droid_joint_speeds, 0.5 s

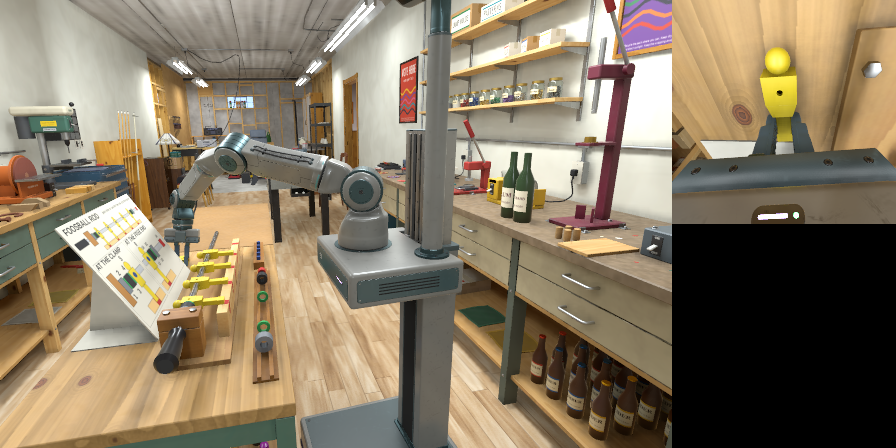R joints 23 70 -32 62 50 64 29, 605 -367 7, 12 20 -97, -99 7 -11, 17. Torso joints 590. Base. Camera 408 988 457, -25 -93 -25, -96 27 -3

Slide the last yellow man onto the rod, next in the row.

[0.04, -0.10, -0.03, -0.11, -0.16, 0.27, -0.23, 1.00, 0.000, 0.000, 0.000, 0.000]
